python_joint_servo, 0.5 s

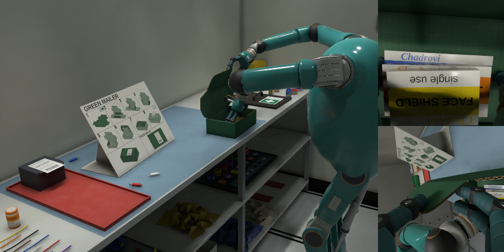R joints 91 67 -84 91 -22 33 -71, 567 -78 252, 26 86 -43, -12 -42 -90, 36, tips 0 -28 146, 12 26 147, -12 25 147. L joints 86 27 -83 84 -115 73 -10, 514 -1 14, 28 0 -96, 1 -100 0, 126, tips 0 80 143, 12 -76 145, -12 -84 141. Torso joints 481. Base. Camera -338 1690 709, 52 -78 -34, -84 -54 -4
right.servo_j([1.580, 1.168, -1.469, 1.580, -0.390, 0.573, -1.237])
right.gripper.move(0.036)
right.move_thumb(0.000, -0.028, 0.146)
right.move_index(0.012, 0.026, 0.147)
right.move_middle(-0.012, 0.025, 0.147)
left.servo_j([1.495, 0.478, -1.449, 1.468, -2.002, 1.278, -0.183])
left.gripper.move(0.126)
left.move_thumb(0.000, 0.080, 0.143)
left.move_index(0.012, -0.076, 0.145)
left.move_middle(-0.012, -0.084, 0.141)
torso.move(0.481)
base.move(0.000, 0.000, 0.000)

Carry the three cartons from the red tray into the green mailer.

right.servo_j([1.367, 1.191, -1.270, 1.704, -0.586, 0.427, -1.734])
right.gripper.move(0.018)
right.move_thumb(0.000, -0.022, 0.144)
right.move_index(0.012, 0.022, 0.146)
right.move_middle(-0.012, 0.022, 0.146)
left.servo_j([1.487, 0.484, -1.450, 1.471, -2.007, 1.264, -0.183])
left.move_thumb(0.000, 0.078, 0.143)
left.move_index(0.012, -0.077, 0.145)
left.move_middle(-0.012, -0.075, 0.146)
